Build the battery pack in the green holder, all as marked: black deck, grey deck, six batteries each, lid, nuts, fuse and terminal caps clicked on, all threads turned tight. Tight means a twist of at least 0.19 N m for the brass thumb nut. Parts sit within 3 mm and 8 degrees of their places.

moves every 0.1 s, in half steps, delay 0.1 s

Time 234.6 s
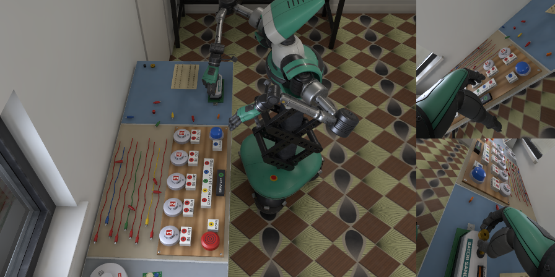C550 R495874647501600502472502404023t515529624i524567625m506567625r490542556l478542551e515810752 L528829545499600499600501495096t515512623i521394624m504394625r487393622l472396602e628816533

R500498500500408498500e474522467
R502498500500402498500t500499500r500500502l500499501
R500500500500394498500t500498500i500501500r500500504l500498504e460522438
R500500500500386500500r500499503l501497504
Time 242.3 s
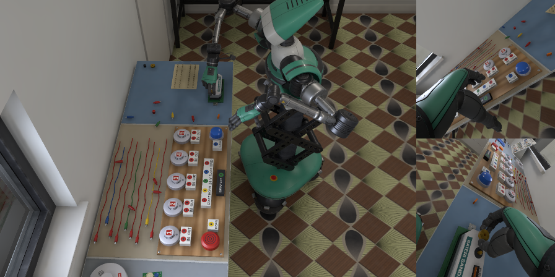C550 R494874647501600501476501403018t515531623i524563624m506564625r490542556l478541552e515811752 L528829545499600500600501495096t515512623i521394624m504394625r487393622l472396602e627817533

hold
hold
R499498502500522500500t503519494i498492498m500490496
R499498502500544500500t502516495i498493498m500491496
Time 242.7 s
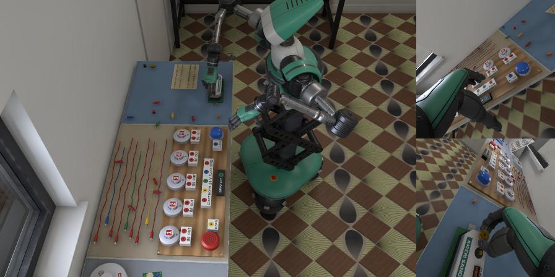C550 R494874647501600501476501403018t515531623i524563624m506564625r490543556l478542551e515811752 L528829545499600500600501495096t515512623i521394624m504394625r487393622l472396602e627817533

R500498502500554500500t502514496i499494499m500492497
R500500500500554500500t501512496e492486485
R498498500500556500500t501511497i499494499
R498498500500552502500i499495498m500493497
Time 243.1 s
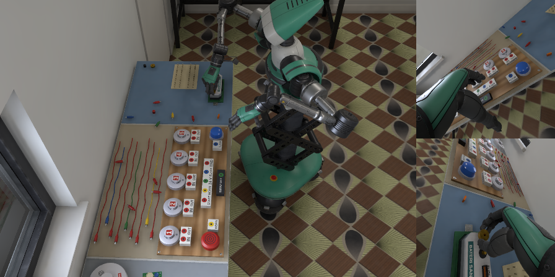C550 R494874647501600501444501417018t516531624i524564625m506565625r490543556l478542551e514809751 L528829545499600500600501495096t515512623i521394624m504394625r487393622l472396602e627817533

R500500500500534502500t500510497
hold
Rt500511497m500494498
hold
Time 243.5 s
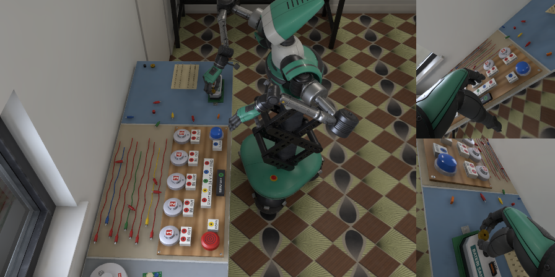C550 R494874647500600501425500433019t515530624i524564625m506564625r490543556l478542551e512808748 L528829545499600500600501495096t515512623i521394624m504394625r487393622l472396602e628816533

R500498502t501510497i499496499m500495498
R500498502500498498500t500503499i500499500m500498499
R500498502500492498500t500499500i500501500m500500499
R499498502500462500500t500498500i500501500m500501500e514490515
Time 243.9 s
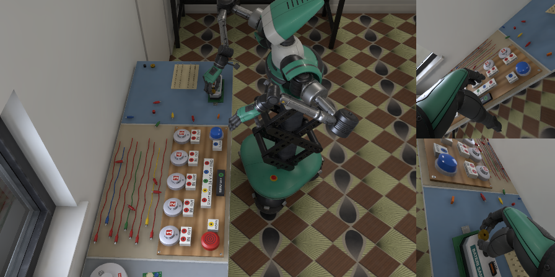C550 R494874647501600501426501433020t515530624i524565625m507565625r490543556l478542551e512808748 L528829545499600500600501495096t515512623i521394624m504394625r487393622l472396602e628816533

R499500502500432500500t500498500i500502500m500502500
R500498502500418498500t500498500i500502500m500502500
R500498500500418498500t500498500i500502500m500503500
R498498499498418500500
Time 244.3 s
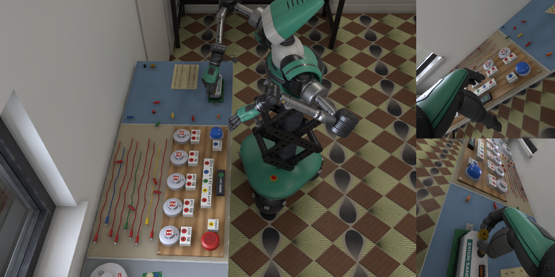C550 R494874648501600502464502407025t516528624i524568625m507568625r490543556l478542551e515807751 L528829545499600500600501495096t515512623i521394624m504394625r487393622l472396602e628816533

R500500498498416499500m500501500
R500500500498410499500t500498500r500498504l500498504e475554475
R502500500500404498500r500499503l500499503
R502500500500396500500i499501500r500498507l501498506
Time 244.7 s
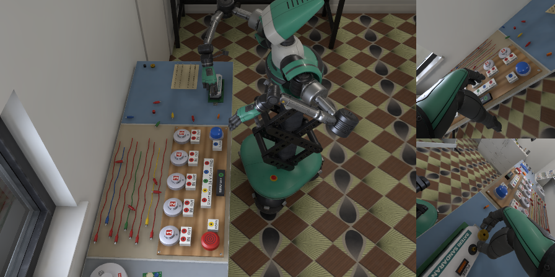C550 R494874648501600501525501403028t516526624i524568625m507569625r490542558l478541553e512814749 L528829545499600500600501495096t515512623i521394624m504394625r487393622l472396602e628816533

R501498498500388500500t500499500r500500504l501500503e456518420
R502500500500384500500r500499503l500500503
R502500500500382500500r500500502l500500502e461506398
R500500500500382500500r500500502e469492396
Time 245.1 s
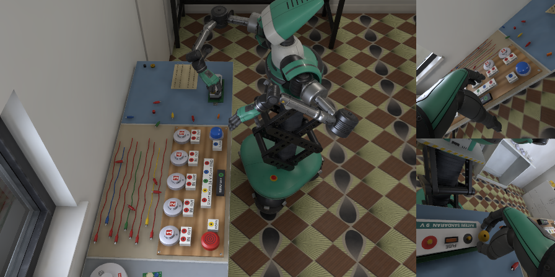C550 R494874648501600501587500451029t515525624i523569625m507569625r490541563l478540557e504820734 L528829545499600499600501495096t515512623i521394624m504394625r487393622l472396602e627816533

R500500500502392501500r500500502
R500500500502430501500r500500502l501500501e489488439
hold
Rr500499501
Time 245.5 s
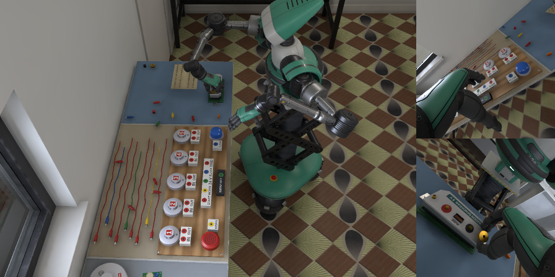C550 R494874647501600501599499512030t515525624i523569625m507569625r490541565l479540559e499819717 L528829545499600500600501495096t515512623i521394624m504394625r487393622l472396602e627817533

Rl500499501
hold
hold
Rt500504500i500495500m500495500
